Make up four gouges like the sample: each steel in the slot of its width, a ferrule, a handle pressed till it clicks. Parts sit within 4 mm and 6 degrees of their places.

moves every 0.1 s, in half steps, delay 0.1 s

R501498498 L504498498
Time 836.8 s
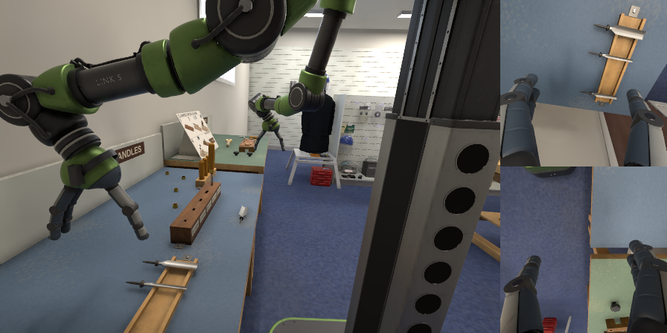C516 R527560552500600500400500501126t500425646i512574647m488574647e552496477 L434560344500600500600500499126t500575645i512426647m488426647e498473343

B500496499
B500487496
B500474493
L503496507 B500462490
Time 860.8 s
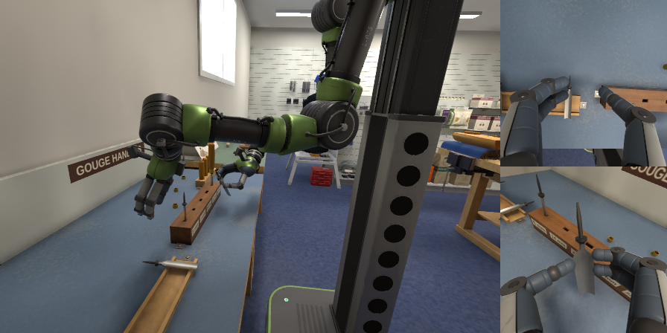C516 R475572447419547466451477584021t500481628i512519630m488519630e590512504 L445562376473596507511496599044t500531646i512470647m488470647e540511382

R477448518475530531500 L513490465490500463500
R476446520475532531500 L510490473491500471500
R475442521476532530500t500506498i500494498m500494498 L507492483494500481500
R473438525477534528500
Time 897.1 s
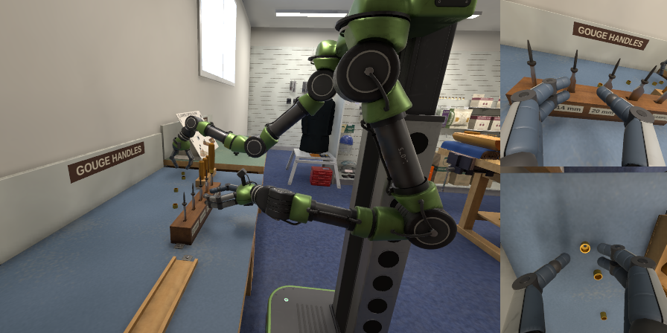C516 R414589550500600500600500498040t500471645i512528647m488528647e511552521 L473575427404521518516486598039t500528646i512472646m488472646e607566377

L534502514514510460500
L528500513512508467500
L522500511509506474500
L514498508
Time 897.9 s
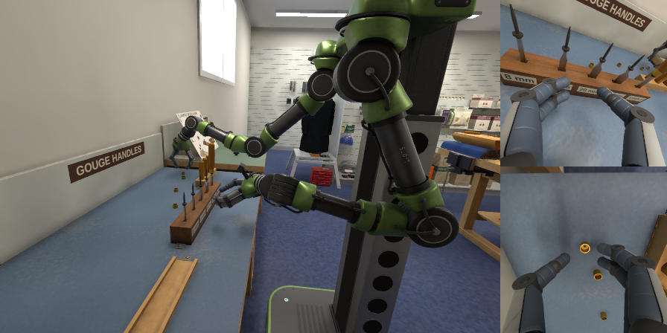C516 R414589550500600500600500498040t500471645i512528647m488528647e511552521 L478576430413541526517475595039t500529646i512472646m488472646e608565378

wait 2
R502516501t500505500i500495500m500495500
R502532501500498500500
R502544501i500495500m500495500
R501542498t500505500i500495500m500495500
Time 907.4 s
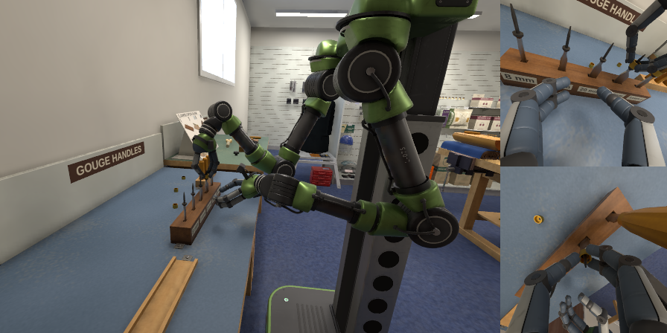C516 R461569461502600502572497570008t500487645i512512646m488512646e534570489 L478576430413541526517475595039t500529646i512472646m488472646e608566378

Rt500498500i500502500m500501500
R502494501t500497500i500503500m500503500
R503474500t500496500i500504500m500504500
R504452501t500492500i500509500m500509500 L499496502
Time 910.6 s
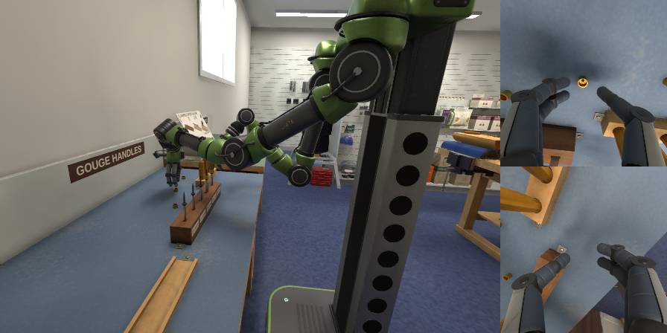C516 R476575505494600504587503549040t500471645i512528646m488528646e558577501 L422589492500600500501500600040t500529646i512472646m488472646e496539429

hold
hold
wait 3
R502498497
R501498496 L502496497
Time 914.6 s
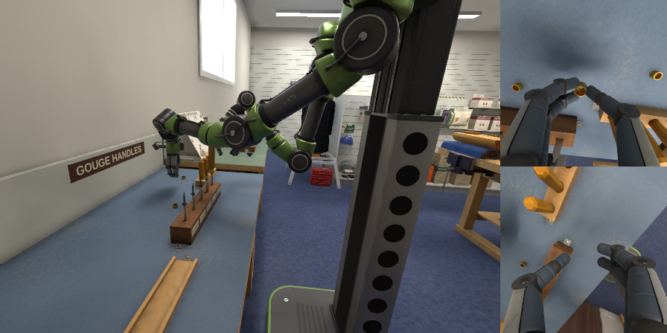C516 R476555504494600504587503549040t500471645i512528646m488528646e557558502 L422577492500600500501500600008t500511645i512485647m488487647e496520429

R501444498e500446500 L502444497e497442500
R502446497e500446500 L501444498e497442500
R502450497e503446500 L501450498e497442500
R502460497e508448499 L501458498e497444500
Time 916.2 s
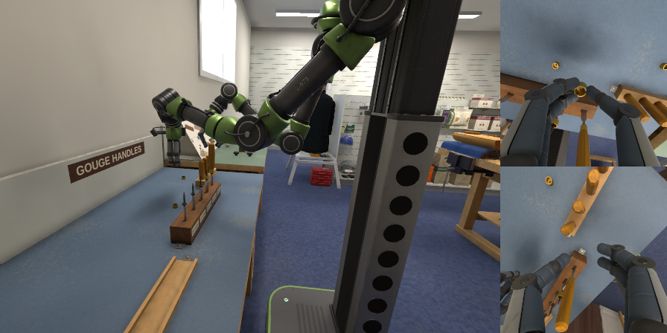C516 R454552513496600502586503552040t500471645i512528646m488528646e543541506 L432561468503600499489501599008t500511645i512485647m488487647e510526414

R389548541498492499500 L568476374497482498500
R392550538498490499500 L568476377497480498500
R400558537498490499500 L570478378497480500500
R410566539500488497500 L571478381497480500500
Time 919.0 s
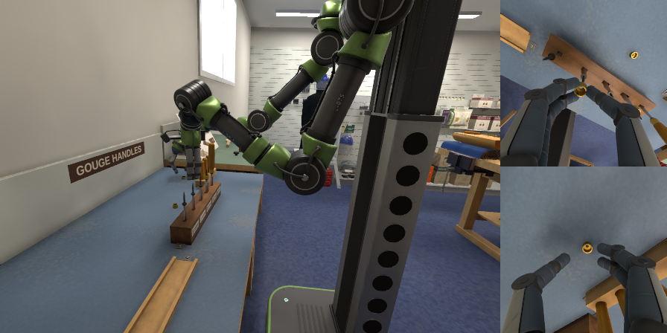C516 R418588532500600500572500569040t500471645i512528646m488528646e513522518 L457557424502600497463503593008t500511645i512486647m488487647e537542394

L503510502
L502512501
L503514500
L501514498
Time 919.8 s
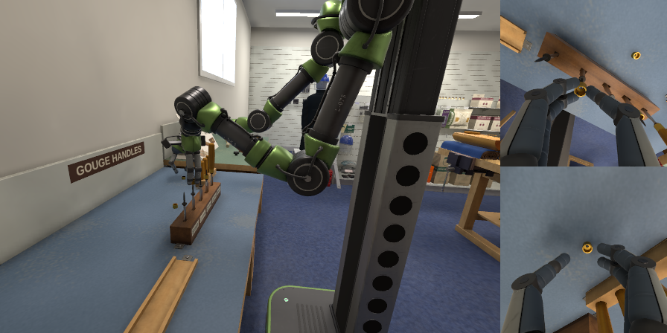C516 R418588532500600500572500569040t500471645i512528646m488528646e513522518 L457561424502600497463503593008t500511645i512486647m488487647e539543394

L503514500
L503514500
L501514498
L501512498
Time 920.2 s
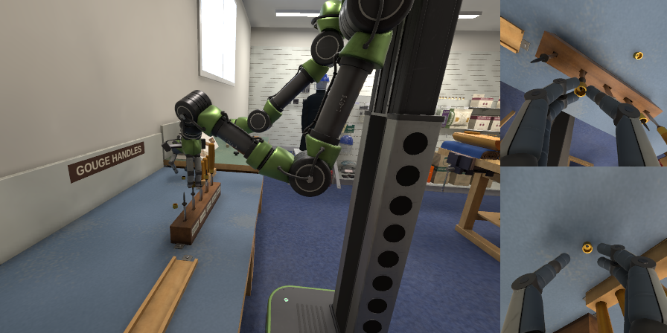C516 R418588532500600500572500569040t500471645i512528646m488528646e513522518 L457564425502600497463503593008t500511645i512486647m488487647e540543394

L501512498
L503514500
L503514500
L503514500
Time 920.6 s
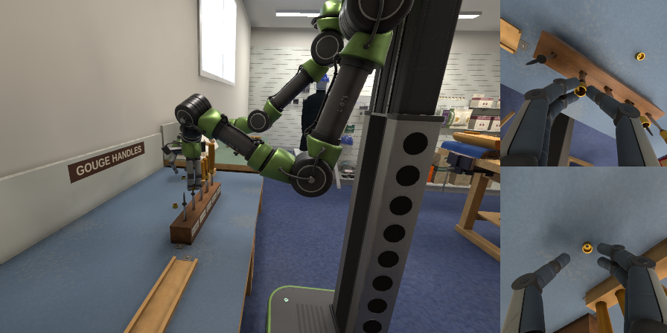C516 R418588532500600500572500569040t500471645i512528646m488528646e513522518 L457566424502600497463503593008t500511645i512486647m488487647e541544394

L502512501
L503512500
L503510500
hold
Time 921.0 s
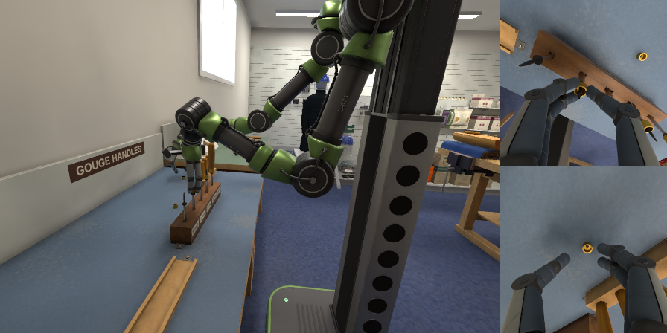C516 R418588532500600500572500569040t500471645i512528646m488528646e513522518 L457569425502600497463503593008t500511645i512486647m488487647e542544394

hold
hold
R504510501t500503500i500496500m500496500 Lt500493497i500507497m500507497
R508522503t500504500i500495500m500495500 Lt500498499i500502499m500502499
R508532503 Lt500501500i500499500m500499500
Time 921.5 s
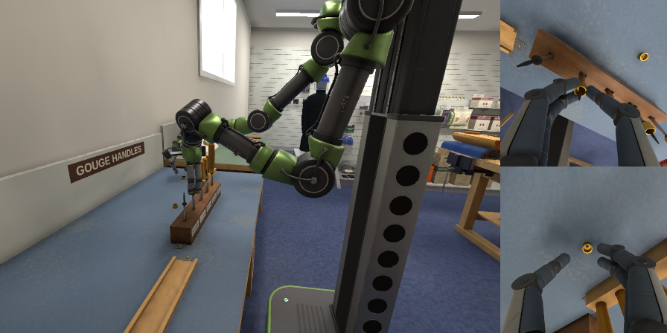C516 R418589532500600500572500569037t500472645i512526646m488526646e513522518 L457569425501600497463503593008t500511645i512486647m488487647e542544394

R508534503502500501500t500504500i500495500m500495500 L500494500t500502500i500498500m500498500
R504530501t500504500i500495500m500495500 L500476500t500503500i500497500m500497500
R503526500t500504500i500495500 L500454500t500504500i500496500m500496500
R503518500t500504500i500495500m500495500 L502444501t500509500i500492500m500492500
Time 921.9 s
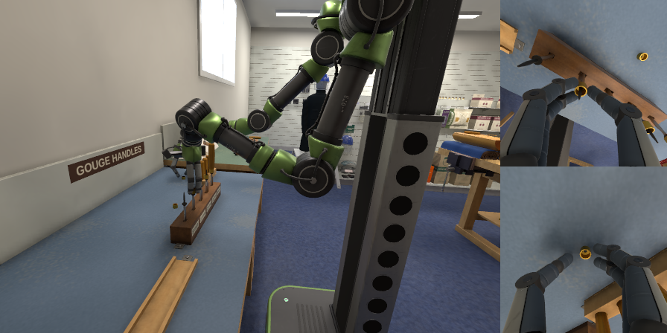C516 R419595532500600500572500569026t500477645i512521646m488521646e513522518 L457567425501600497463503593014t500514645i512483647m488484647e541543394

Rt500504500i500495500m500496500 L502446501i500495500m500495500
Rt500504500i500495500m500496500 L503462500i500498500
Rt500504500i500495500m500495500
Rt500504500i500495500
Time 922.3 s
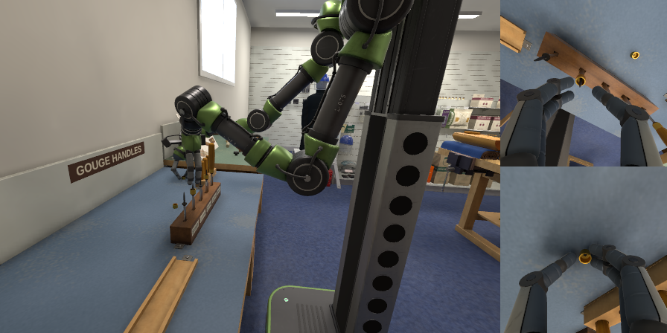C516 R419597532500600501572500569017t500482645i512515647m488516646e513522518 L457559425501600497463503593027t500522646i512478647m488479647e538543394

Rt500504500i500495500m500495500
Rt500504500i500495500m500495500
Rt500499500i500499500m500499500
Rt500503499i500497499m500498499
Rt500508496i500494497m500495497
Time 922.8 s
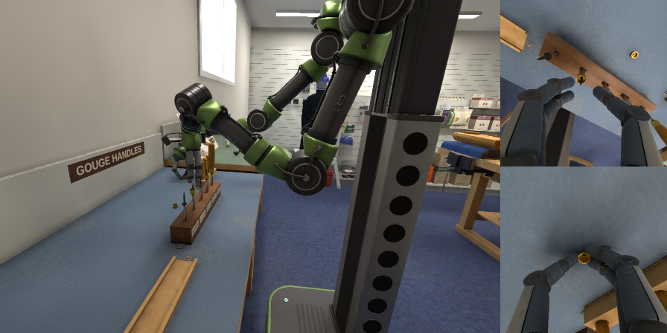C516 R419597532500600501572500569011t500484646i512511647m488512647e513522518 L457559425501600497463503593027t500523646i512478647m488479647e538543394

Rt500511496i500493497m500493497
Rt500510496i500493497
R503484495i500493497m500493497 L490492497500498503500t500506500i500494500m500493500
R503464490i500492497 L469480492501496506500
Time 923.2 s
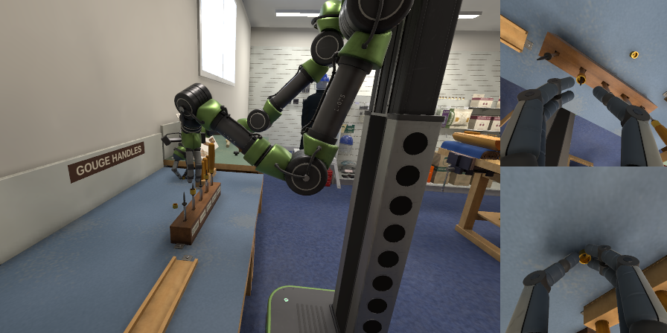C516 R419597532500600501572500569008t500486644i512510646m488512646e513522518 L457559425501600497463503593027t500523646i512478647m488479647e537543394

R506444467501500498500 L438476490503492507500
R512434435502498497500 L409480494505490511500
R518432402502498494500 L387488500505488513500t500501500
R525436383502498494500 L376494505507488515500
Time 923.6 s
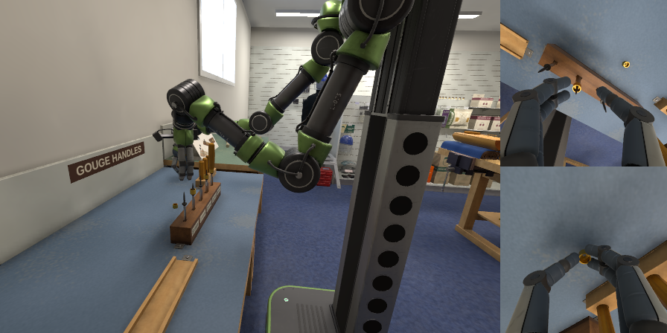C516 R420588526500600501572499570008t500486644i512510646m488512646e516526514 L446556424498600499459500591039t500528646i512473647m488472647e528540395

R530440376502498494500 L378496506507488515500
R534444377502498494500 L387496507507490515500
R538446377 L404496507505490513500
R543446378 L422498506503492512500
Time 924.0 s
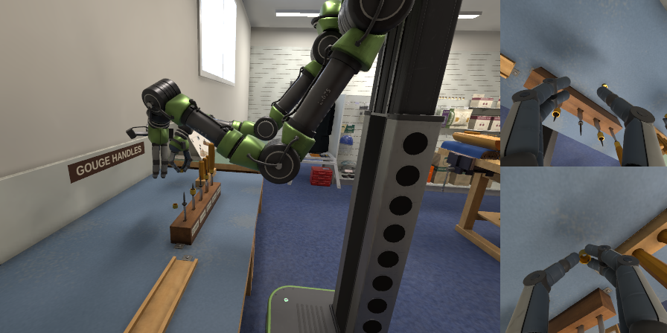C516 R424579506504600503571496571008t500486644i512510646m488512646e521530505 L426555425490600502453494588040t500529646i512473647m488472647e517534396

R547448379500500497500 L446498503
R553450378
R556452380500500497500
R559452383
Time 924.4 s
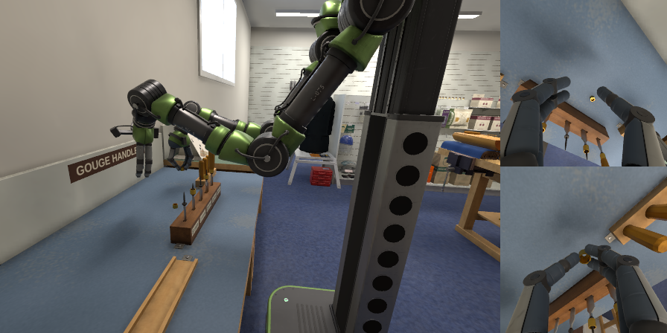C516 R432570486505600503571495571008t500486644i512510646m488512646e527534498 L417555426486599502451491587040t500529646i512473647m488472647e513532397

R563452385 L502498501
R566452387
R569454387
R570456388500500500500
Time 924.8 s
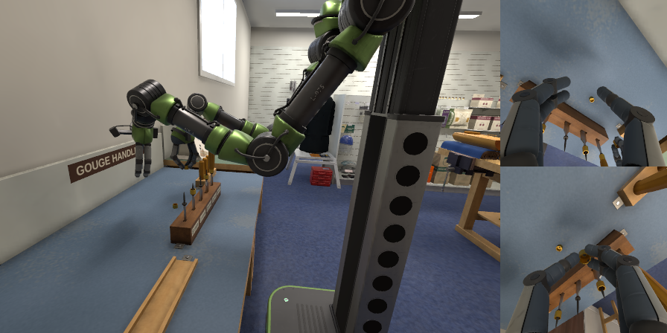C516 R442562467505600503571494571008t500486644i512510646m488512646e532536491 L416555426486599502451491587040t500529646i512473647m488472647e513532397

R570460392499500502500
R568468401
R562480414498502503500
R550490430499502504500
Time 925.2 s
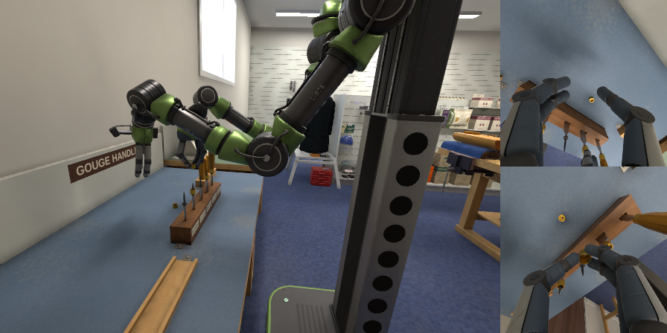C516 R453556449504600503571495571008t500486644i512510646m488512646e537538486 L416555426486599503451491587040t500529646i512473647m488472647e513532397

R537498452499502504500
R521502474
hold
R504500498
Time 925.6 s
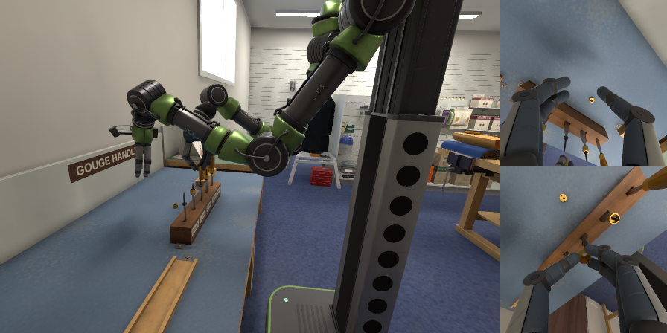C516 R458556442502600503571497570008t500486644i512510646m488512646e540539484 L416555426486599503451491587040t500529646i512473647m488472647e513532397

hold
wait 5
R502500504 L503498502
hold
hold
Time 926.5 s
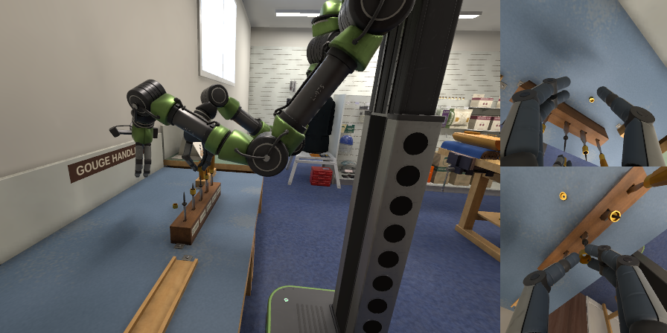C516 R458556442502600502571497570008t500486644i512510646m488512646e540539484 L416555426486599503451491587040t500529646i512473647m488472647e513532397

hold
hold
R504500501
R503504502
R505508503
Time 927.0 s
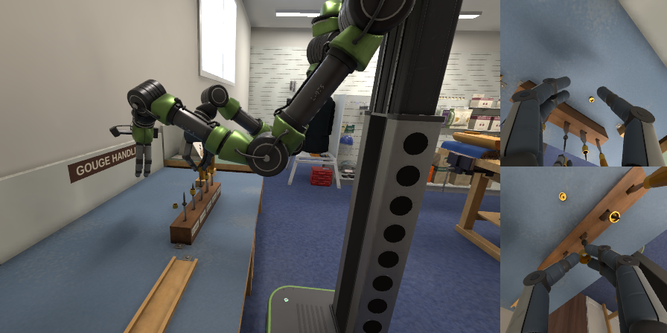C516 R459556442502600502571497570008t500486644i512510646m488512646e540539485 L417555426486599503451491587040t500529646i512473647m488472647e513532397

R507510505
R507510505
hold
R502504501
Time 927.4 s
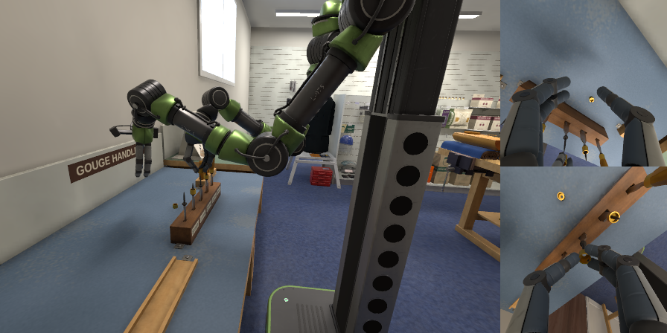C516 R459558442502600502571497570008t500486644i512510646m488512646e542540485 L417555426486599503451491587040t500529646i512473647m488472647e513532397

R502506501
R502510501
R502512501
R502512501
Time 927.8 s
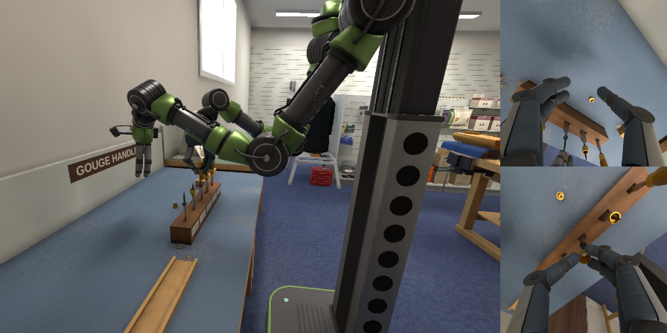C516 R459560442502600502571497570008t500486644i512510646m488512646e542540485 L416555426486599503451491587040t500529646i512473647m488472647e513532397

R502512501
R502512501
R503514500
R503514500
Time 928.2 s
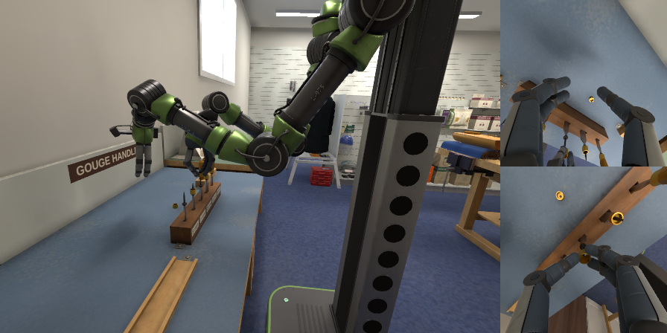C516 R459562443502600502571497570008t500486644i512510646m488512646e543540486 L417555426486599503451491587040t500529646i512473647m488472647e513532397

R503514500
R502514501t500508497i500491496
R502514501
R502514501
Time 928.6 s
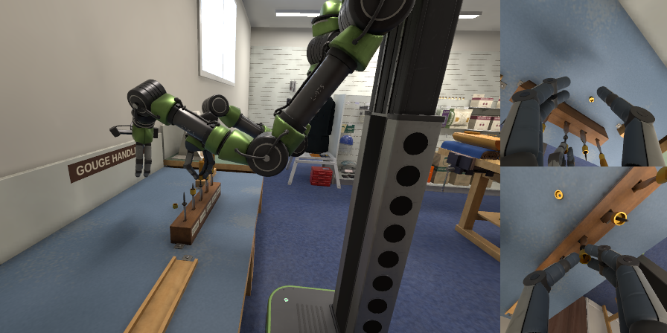C516 R459565442502600502571497570008t500486644i512510646m488512646e544540486 L417555426486599503451491587040t500529646i512473647m488472647e513532397

R502512501
R500512500
R501512498
R501512498
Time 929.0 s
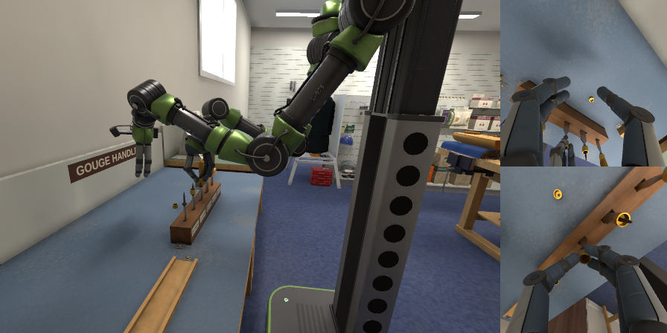C516 R459567442502600502571497570008t500486644i512510646m488512646e544541486 L417555426486599503451491587040t500529646i512473647m488472647e513532397

R503514500
R502510501
R502506501
hold
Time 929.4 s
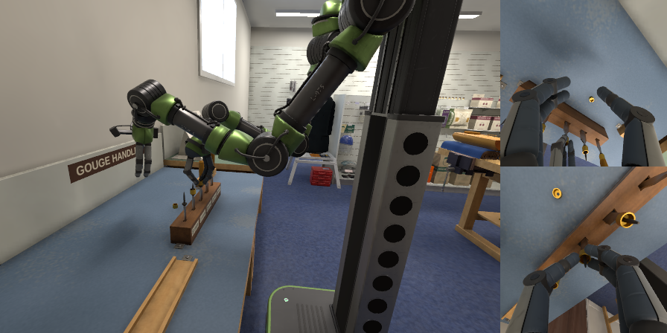C516 R459569442502600503571497570008t500486644i512510646m488512646e545541487 L417555426486599503451491587040t500529646i512473647m488472647e513532397

hold
hold
Rt500504499i500496498m500496499
Rt500499500i500499500m500499500
Rt500499500i500502500m500502500
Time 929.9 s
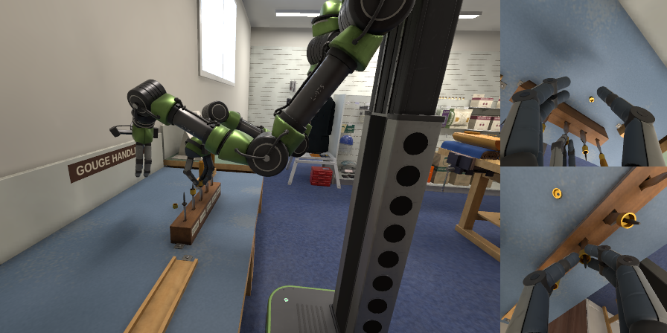C516 R459569442502600502571497570009t500485645i512510646m488512646e545541487 L417555426486599503451491587040t500529646i512473647m488472647e513532397

R502494501t500498500i500503500m500503500
R503472500t500497500i500504500m500504500
R502444501t500492500i500511500m500509500 L503502502
R502416511500502503500t500483500i500519500m500517500 L512520518500502497500
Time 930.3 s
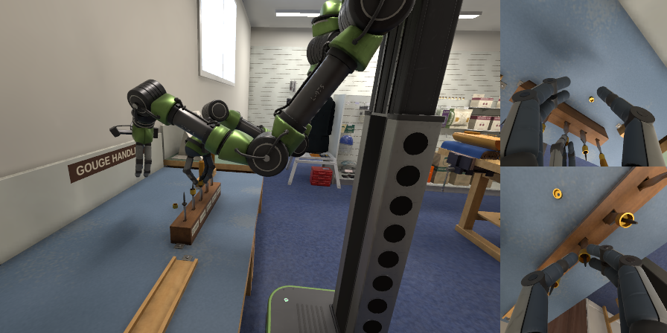C516 R459566442502600502571497570018t500481645i512515646m488516646e544540486 L416555426486599503451491587040t500529646i512473647m488472647e513532397

R503398527501502506500t500486500i500518500m500516500 L522542538499506494500
R509392556501502506500i500512500 L535568562499508492500
R513392581503502507500t500496500 L544584576498510489500
R517396600503504507500 L550594585497512488500
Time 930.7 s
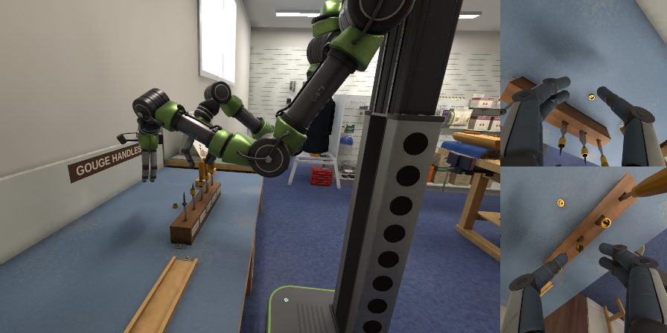C516 R460549449499600503572499569047t500467645i512532646m488531646e541539487 L421565434490599502454493588040t500529646i512472647m488472647e516534400

R517404610505504506500 L552596586497512488500
R510424623505506506500 L551594580498512489500
R502450632505504506500 L548584571499512492500
R494490636505504503500 L539572555497510493500
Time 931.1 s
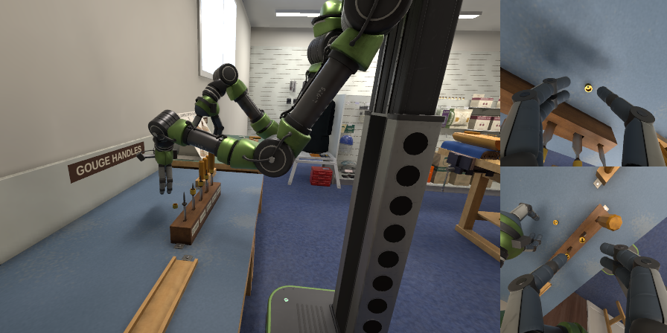C516 R461535469495600505574501567049t500466645i512532646m488532646e538539491 L429580447497600501460498591040t500529646i512472647m488472647e519535404

R491528633 L530558541499508494500
R492564622504502498500 L518538523
R494588609505502496500
R500598593505502493500 L503504502500500500500
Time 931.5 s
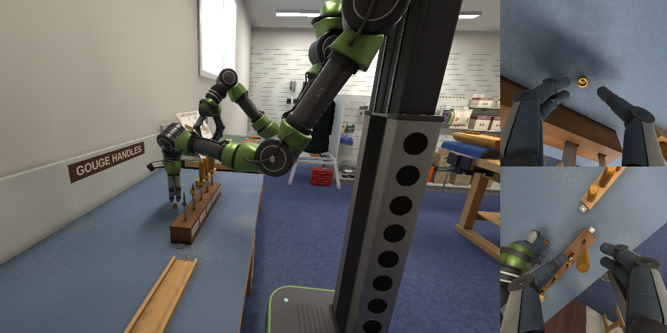C516 R459543490495600507575499566049t500466645i512532646m488532646e543541499 L433588453500600500463500593040t500529646i512472647m488472647e520535405

R505596580
R508584565502500494500 L501498498
R508566550
R505540531502500497500
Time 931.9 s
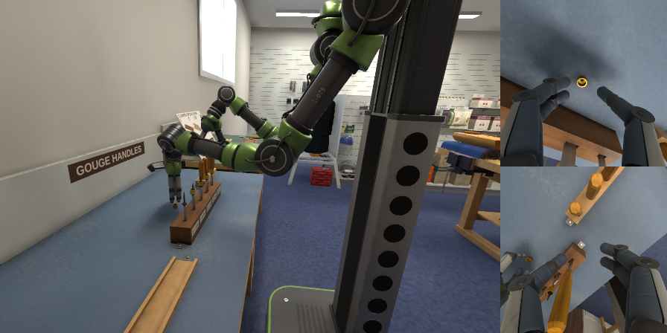C516 R460558502499600508575496566049t500466645i512532646m488532646e549543501 L433588453500600500463500593040t500529646i512472647m488472647e520535405

R504520515
hold
hold
hold
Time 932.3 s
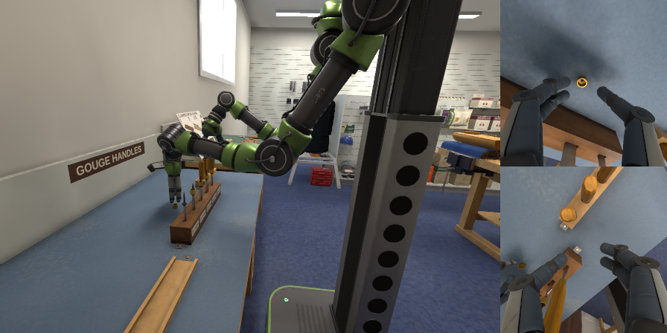C516 R460560504500600509575495566049t500466645i512532646m488532646e550543502 L433588453500600500463500593040t500529646i512472647m488472647e520535405

hold
hold
hold
R502496497
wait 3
L503516500t500496500i500504500m500505500
L503534500500502500500t500495500i500505500
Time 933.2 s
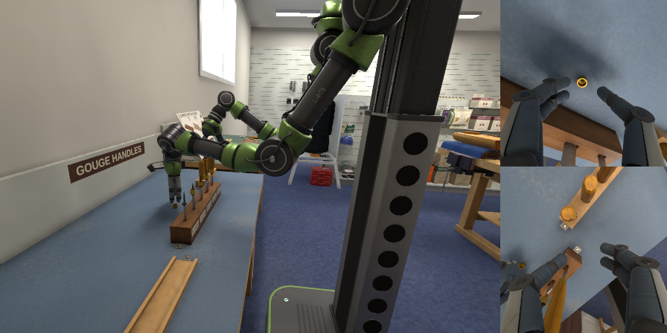C516 R460560503500600509575495566049t500466645i512532646m488532646e550543502 L433588453500600500463500593040t500529646i512473647m488472647e520535405

L503546500t500495500i500505500m500505500
L502542501t500495500i500505500m500505500
L502528501500500500500t500495500i500505500m500505500
L503514500t500495500i500505500m500505500
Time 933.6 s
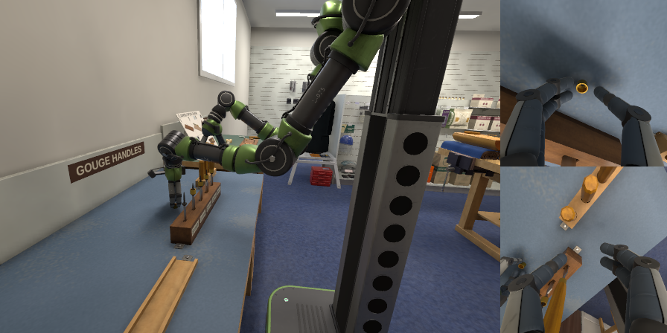C516 R460560503500600509575495566049t500466645i512532646m488532646e550543502 L433595453500600500463500593028t500523646i512478647m488478647e520535406

Lt500495500i500505500m500505500
L501500498t500495500i500505500m500505500
Lt500495500i500505500m500505500
Lt500495500i500505500m500506500
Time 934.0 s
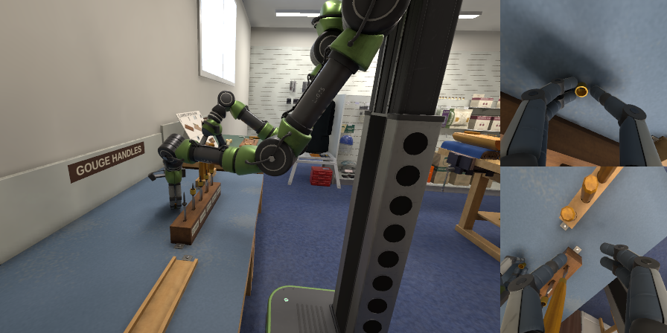C516 R460560503500600509575495566049t500466645i512532646m488532646e550543502 L433596453500600500463500593016t500517646i512484647m488484647e520535406

Lt500495500i500505500m500506500
Lt500499500i500506500m500503500
Lt500497499i500502499m500502499
Lt500493497i500504498m500505498
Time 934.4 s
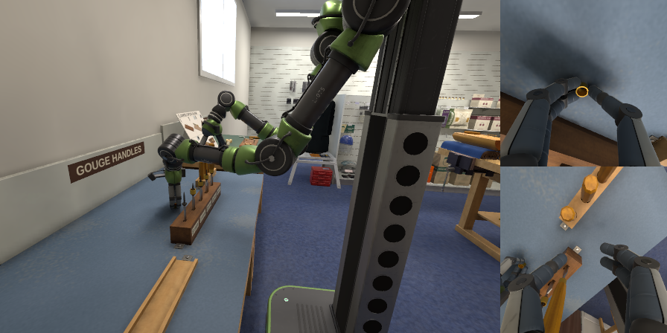C516 R460560503500600509575495566049t500466645i512532646m488532646e550543502 L433596453500600500463500593010t500515646i512488647m488487647e520535406

Lt500489495i500506496m500508496
Lt500488495i500508496
Li500508497m500509497
Lt500490496m500509497
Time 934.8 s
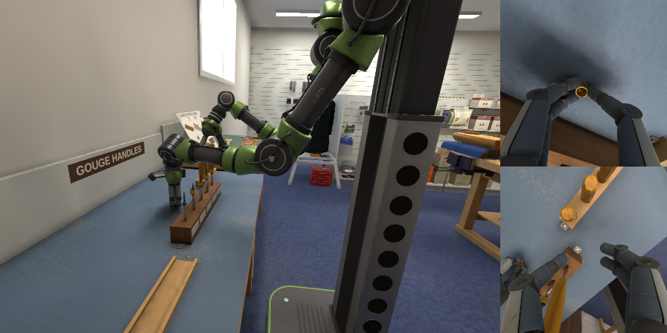C516 R460560503500600509575495566049t500466645i512532646m488532646e550543502 L433597453500600500463500593008t500513645i512488646m488488646e520535406

R498498513500496500500 L504486498
R490498537498492499500 L503466495
R483498569497488498500 L507442480
R476498596497484498500 L513424458
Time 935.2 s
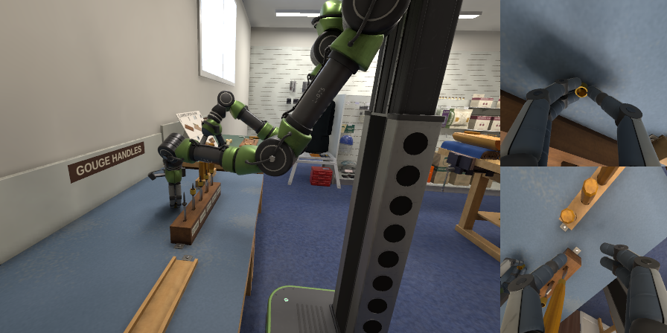C516 R459560507500600508573495568049t500466645i512532646m488532646e548543503 L433594452500600500463500593008t500513645i512488646m488488647e521535405

R472498615497480498500 L522416432500500497500
R472496622496476499500 L529414415
R472496625496476499500 L532414407
R474496626494476501500 L534416404
